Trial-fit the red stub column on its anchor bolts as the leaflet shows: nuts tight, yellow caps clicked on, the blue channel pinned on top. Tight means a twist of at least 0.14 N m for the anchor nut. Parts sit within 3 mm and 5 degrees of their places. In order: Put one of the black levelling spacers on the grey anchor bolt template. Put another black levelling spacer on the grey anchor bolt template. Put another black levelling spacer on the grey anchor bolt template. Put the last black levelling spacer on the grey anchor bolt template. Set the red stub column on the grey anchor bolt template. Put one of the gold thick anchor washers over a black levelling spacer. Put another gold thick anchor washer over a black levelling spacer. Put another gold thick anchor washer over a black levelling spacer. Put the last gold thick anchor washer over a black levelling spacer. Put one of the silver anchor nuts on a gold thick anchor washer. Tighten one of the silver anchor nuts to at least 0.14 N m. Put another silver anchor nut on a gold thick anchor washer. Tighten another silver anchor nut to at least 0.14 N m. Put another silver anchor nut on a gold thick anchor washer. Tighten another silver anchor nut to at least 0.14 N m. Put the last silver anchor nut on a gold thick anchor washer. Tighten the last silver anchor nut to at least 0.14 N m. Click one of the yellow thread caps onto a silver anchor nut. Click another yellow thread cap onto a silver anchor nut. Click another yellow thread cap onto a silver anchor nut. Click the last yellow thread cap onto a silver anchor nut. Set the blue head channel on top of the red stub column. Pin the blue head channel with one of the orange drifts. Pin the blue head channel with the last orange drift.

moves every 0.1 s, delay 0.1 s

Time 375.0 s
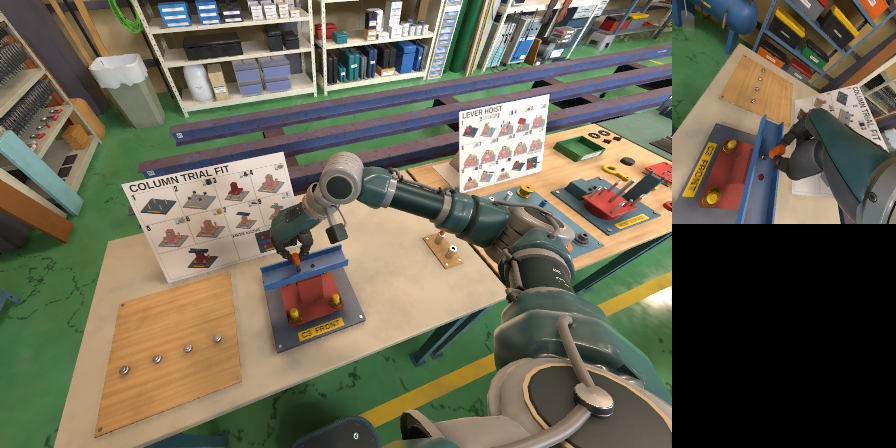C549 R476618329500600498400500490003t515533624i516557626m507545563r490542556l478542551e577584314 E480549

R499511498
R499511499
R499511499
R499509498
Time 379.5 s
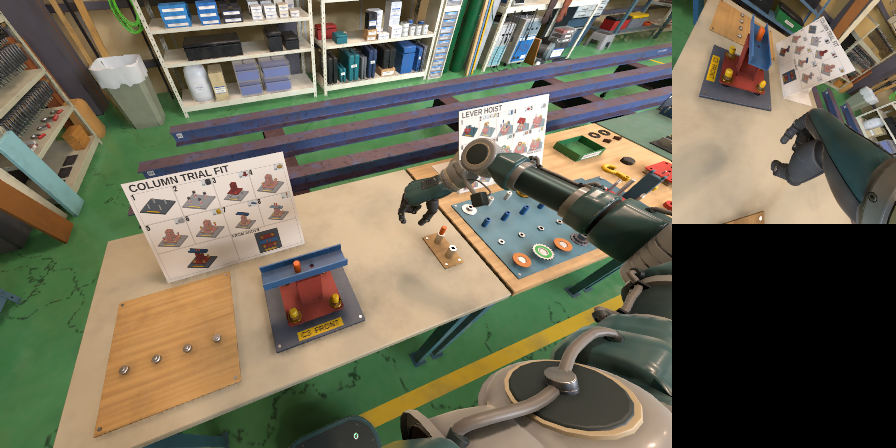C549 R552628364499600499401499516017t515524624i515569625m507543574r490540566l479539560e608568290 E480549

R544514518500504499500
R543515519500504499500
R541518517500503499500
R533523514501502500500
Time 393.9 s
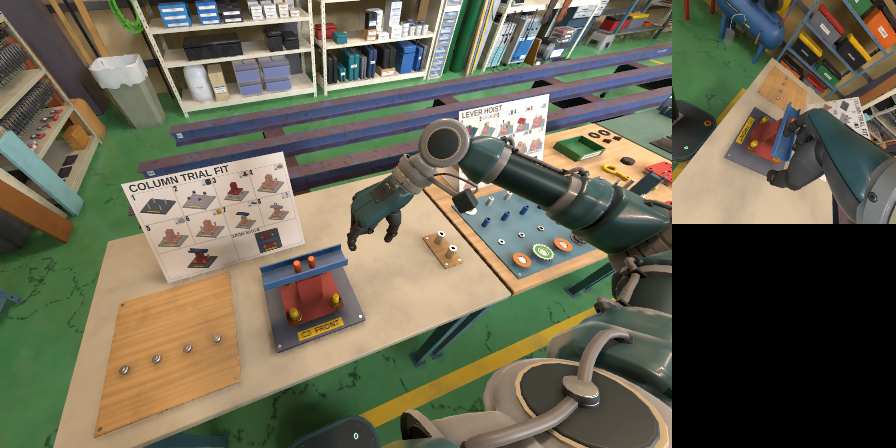C549 R516602327500600500404500471039t515510625i515584625m507543574r490540566l479539560e606566294 E480549

hold
hold
hold
hold
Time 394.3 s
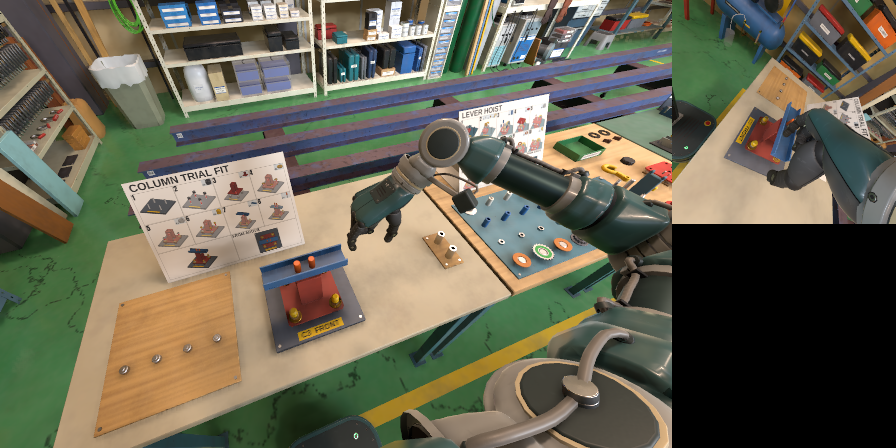C549 R516602327500600500404500471039t515510625i515584625m507543574r490540566l479539560e606566294 E480549

done
